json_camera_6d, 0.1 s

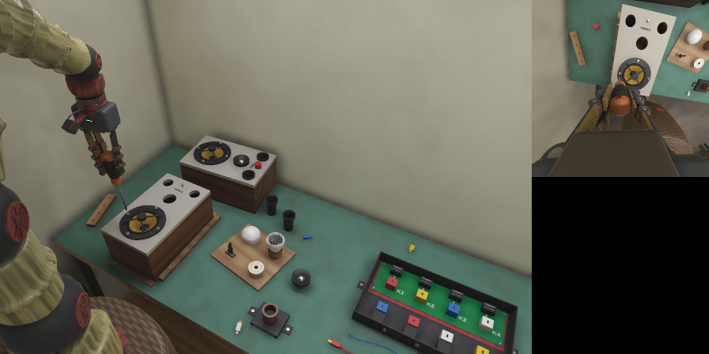R -393 -28 1020, 0 77 63, 96 18 -23, 31. Base. Camera 954, 0 -76 -65
{"arm": {"position": [-0.393, -0.028, 1.020], "rotation": [0.294, -0.607, 0.739, 0.956, 0.184, -0.229], "gripper": 0.031}, "base": [0.000, 0.000, 0.000]}

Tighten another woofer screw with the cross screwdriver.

{"arm": {"position": [-0.391, -0.031, 1.009], "rotation": [-0.223, -0.616, 0.755, 0.975, -0.153, 0.163], "gripper": 0.001}, "base": [0.000, 0.000, 0.000]}
